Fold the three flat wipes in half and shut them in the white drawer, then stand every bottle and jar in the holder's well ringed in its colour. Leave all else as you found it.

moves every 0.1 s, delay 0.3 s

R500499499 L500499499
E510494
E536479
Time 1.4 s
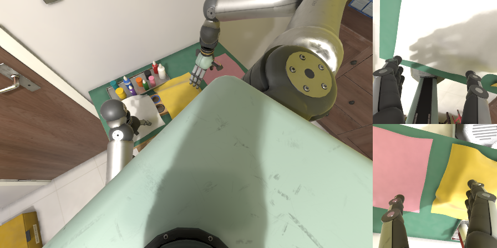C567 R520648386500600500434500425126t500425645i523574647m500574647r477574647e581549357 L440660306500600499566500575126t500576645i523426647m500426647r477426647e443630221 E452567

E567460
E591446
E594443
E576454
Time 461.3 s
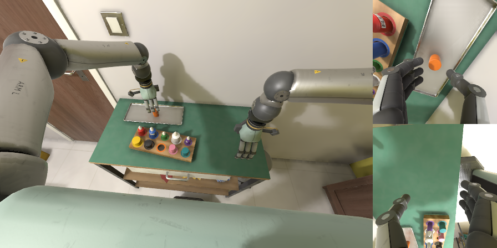C556 R557637321500600499491499400105t500438645i523560647m500560647r477560647e618537294 L450651385500600499474501597047t500533645i523468647m500468647r477468647e414545327 E505556

L500512499
L499512498
L499512498
L500510499e507506501
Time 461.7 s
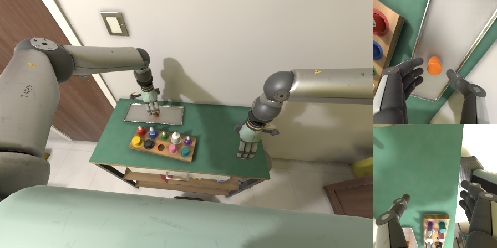C556 R557637321500600499491499400105t500438645i523560647m500560647r477560647e618537294 L450656385501600499474501597047t500533645i523468647m500468647r477468647e415548328 E505556

L500507499e507504503
L500503499
hold
hold
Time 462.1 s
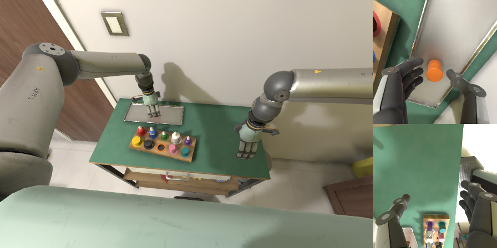C556 R557637320500600499491499400105t500438645i523560647m500560647r477560647e618537294 L450661385500600499475501597047t500533645i523468647m500468647r477468647e416551328 E505556

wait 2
Lt500498500i500502500m500502500r500502500
Lt500494500i500505500m500506500r500505500
Lt500491500i500509500m500509500r500509500
Lt500495500i500505500m500506500r500505500
Lt500494500i500505500m500506500r500505500
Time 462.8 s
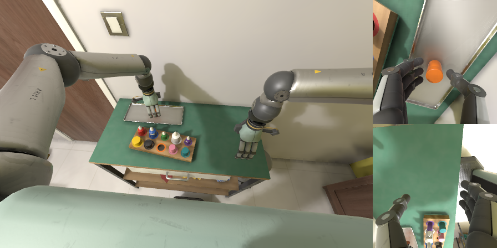C556 R557637321500600499491499400105t500438645i523560647m500560647r477560647e618537294 L450662385500600500475501597046t500533645i523469647m500469647r477469647e417551328 E505556

Lt500498500i500501500m500501500r500501500
Lt500495498i500502499m500503499r500502499
Lt500492497i500503499m500504498r500503499
Lt500492497i500504499m500505498r500504499
Lt500493498m500507498
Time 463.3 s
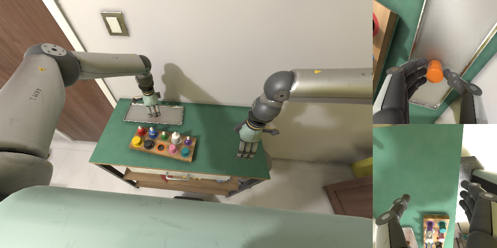C556 R556637321500600499491499400105t500438645i523560647m500560647r477560647e618537294 L450662385500600500475501597032t500526645i523476646m500476647r477476646e417551328 E505556

hold
Lm500509498
Li500501500r500501500
hold
hold
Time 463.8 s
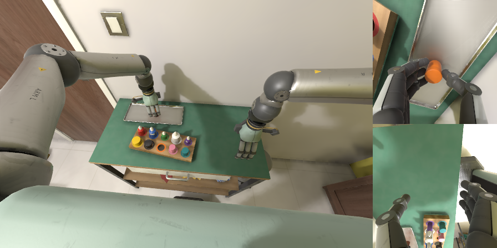C556 R557637321500600499491499400105t500438645i523560647m500560647r477560647e618537294 L450662385500600500475501597030t500523644i523480646m500475647r477480646e417551328 E505556

L500495499
L500490499
L500486499
L499485499
L499485499
L500484498
L502483496
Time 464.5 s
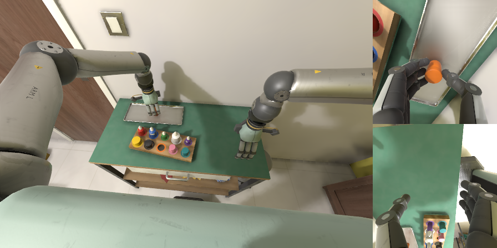C556 R556637320500600499491499400105t500438645i523560647m500560647r477560647e618537294 L450657385501600500475500597030t500523644i523481646m500475647r477480646e416548328 E505556

L503483493
L506483487
L508482483
L510482479
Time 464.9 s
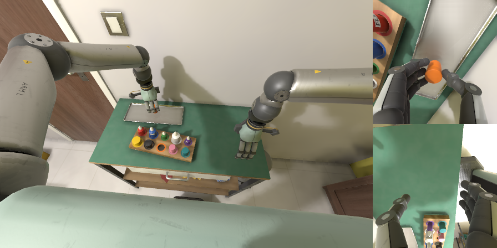C556 R557637320500600499491499400105t500438645i523560647m500560647r477560647e618537294 L451652385501600500474500597030t500523644i523481646m500475647r477480646e414545327 E505556

L511481476
L512483474
L512485474
L511488474e496491497
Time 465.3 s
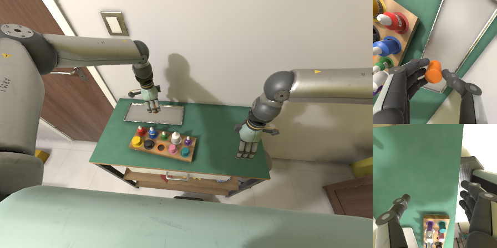C556 R557637320500600499491499400105t500438645i523560647m500560647r477560647e618537294 L454644378500600500475500597030t500523644i523481646m500475647r477480646e410540325 E505556

L510489474
L509491475
L509493476
L509494477
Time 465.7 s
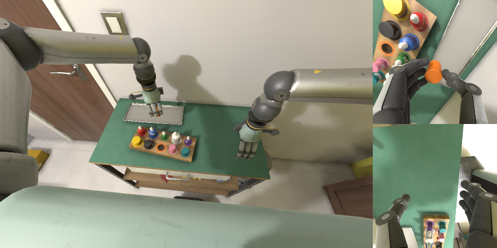C556 R557637321500600499491499400105t500438645i523560647m500560647r477560647e618537294 L459638367500600500475500597030t500523644i523481646m500475647r477480646e406536323 E505556

L508494476
L507495474
L506496474
L505497475
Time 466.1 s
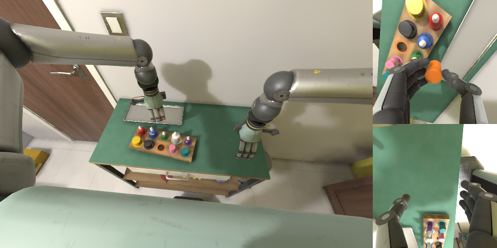C556 R557637321500600499491499400105t500438645i523560647m500560647r477560647e618537294 L463635357500600500475500597030t500523644i523481646m500475647r477480646e404534322 E505556

L503498475
L500500474e495497497
L497502474
L497504474
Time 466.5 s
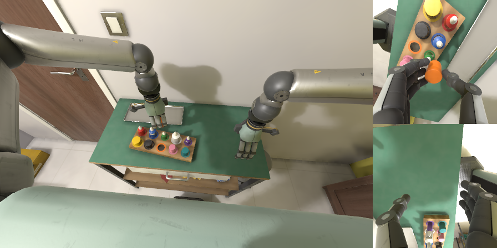C556 R557637321500600499491499400105t500438645i523560647m500560647r477560647e618537294 L466634345500600500475500597030t500523644i523481646m500475647r477480646e401534321 E505556

L498506474
L498508478
L498509484
L498512489
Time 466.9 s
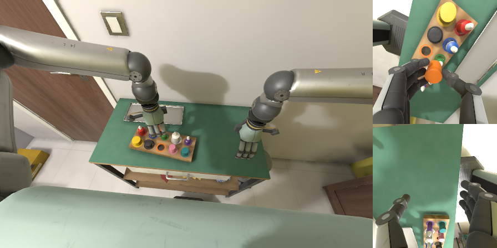C556 R557637321500600499491499400105t500438645i523560647m500560647r477560647e618537294 L465635335500600500475500597030t500523644i523481646m500475647r477480646e398534320 E505556

L498514493
L497516496
L498516497
L499514498500499500500
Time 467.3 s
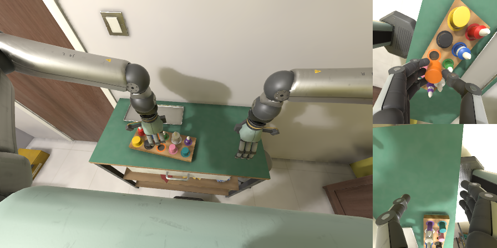C556 R557637321500600499491499400105t500438645i523560647m500560647r477560647e618537294 L464640329500600500475500597030t500523644i523481646m500475647r477480646e398538320 E505556

L500512499t500495500m500510498
L500510500
L500510499
L500509499t500493498i500502500m500510497r500502500
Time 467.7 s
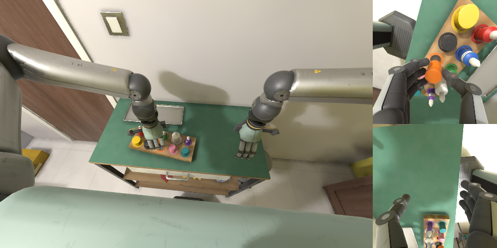C556 R557637321500600499491499400105t500438645i523560647m500560647r477560647e618537294 L464646328500600500474500597030t500523644i523481646m500475647r477480646e398541320 E505556

L499507499
L499505499t500494498i500501500r500501500
L500504499t500495499m500508498
Lt500496499i500499500r500499500e501500501
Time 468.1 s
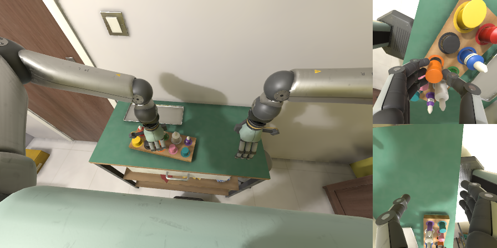C556 R557637321500600499491499400105t500438645i523560647m500560647r477560647e618537294 L464651328500600500474500597030t500523645i523481646m500476647r477481646e399544321 E505556

Lm500507498
Lt500496499
hold
Lm500508498
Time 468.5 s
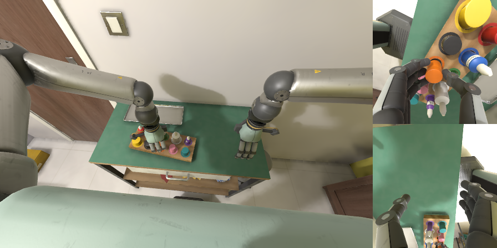C556 R557637321500600499491499400105t500438645i523560647m500560647r477560647e618537294 L464653328500600500474500597030t500523645i523482646m500476647r477482646e399545321 E505556

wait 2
L500501500
L499502500
L499502500
L500502500
L500503499
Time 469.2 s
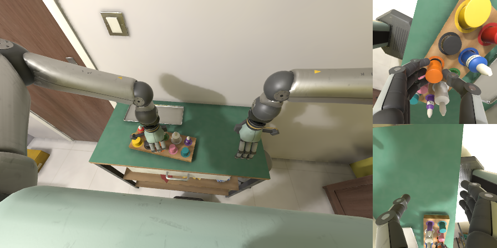C556 R557637321500600499491499400105t500438645i523560647m500560647r477560647e618537294 L464654328500600500474500597030t500524645i523481646m500476647r477481646e399546322 E505556

L499502499
hold
hold
hold
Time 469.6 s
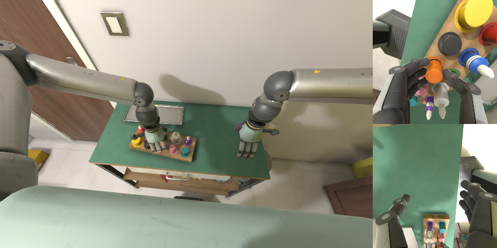C556 R557637321500600499491499400105t500438645i523560647m500560647r477560647e618537294 L464655328500600500474500597030t500524645i523481646m500476647r477481646e399546322 E505556

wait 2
L501500499
hold
L500500499
L500501499
L500503499
